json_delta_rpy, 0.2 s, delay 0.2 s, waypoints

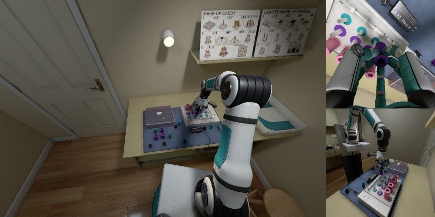R 640 -1 174, -1 0 -100, -5 100 0, 25, tips 0 -18 146, 18 -6 147, 13 17 146, -13 18 146, -19 -6 146. Base. Camera 20 199 868, 64 10 -76, 16 -99 0

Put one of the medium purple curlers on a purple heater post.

{"arm": {"position": {"x": 63.6, "y": -65.2, "z": 0.3}, "rotation": {"roll": 0.0, "pitch": -0.4, "yaw": 1.5}, "grip": 0.07, "thumb": {"thumb_x": 0.0, "thumb_y": 11.1, "thumb_z": -6.0}, "index": {"index_x": -18.4, "index_y": 6.9, "index_z": -10.2}, "middle": {"middle_x": -11.5, "middle_y": -15.2, "middle_z": -10.2}, "ring": {"ring_x": 9.2, "ring_y": -14.8, "ring_z": -9.0}, "little": {"little_x": 18.4, "little_y": 5.8, "little_z": -10.7}}, "base": {"forward": 0.2, "left": 0.7, "turn_left": 0.0}}
